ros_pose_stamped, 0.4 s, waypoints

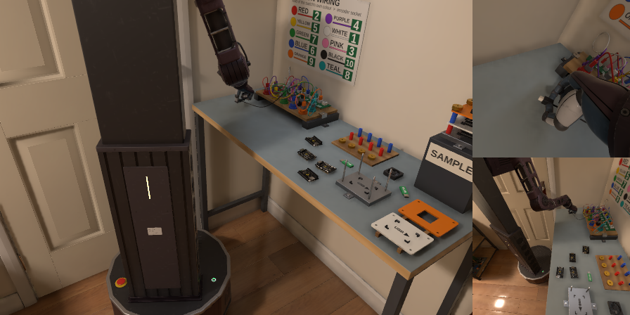R 389 -311 824, 11 17 -98, 72 -69 -4, 0, tips 14 28 91, 16 45 92, 5 36 54, -8 33 49, -18 33 44. Base. Camera -1058 -228 1446, 85 -4 -53, -4 -100 1
pose: {position: {x: 0.3893, y: -0.3115, z: 0.8243}, orientation: {x: -0.916, y: -0.389, z: -0.086, w: 0.057}}
gripper: {position: 0.0000}
thumb: {thumb_x: 0.0143, thumb_y: 0.0284, thumb_z: 0.0905}
index: {index_x: 0.0160, index_y: 0.0454, index_z: 0.0922}
middle: {middle_x: 0.0053, middle_y: 0.0363, middle_z: 0.0538}
ring: {ring_x: -0.0078, ring_y: 0.0332, ring_z: 0.0488}
little: {little_x: -0.0175, little_y: 0.0332, little_z: 0.0438}
base: {forward: 0.0000, left: 0.0000, turn_left: 0.000}

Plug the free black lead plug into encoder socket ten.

pose: {position: {x: 0.3274, y: -0.3037, z: 0.8396}, orientation: {x: -0.811, y: -0.570, z: -0.041, w: 0.123}}
thumb: {thumb_x: 0.0166, thumb_y: 0.0462, thumb_z: 0.0799}
index: {index_x: 0.0192, index_y: 0.0286, index_z: 0.0794}
middle: {middle_x: 0.0053, middle_y: 0.0368, middle_z: 0.0534}
ring: {ring_x: -0.0088, ring_y: 0.0342, ring_z: 0.0481}
little: {little_x: -0.0175, little_y: 0.0342, little_z: 0.0431}
base: {forward: 0.0001, left: 0.0000, turn_left: 0.000}
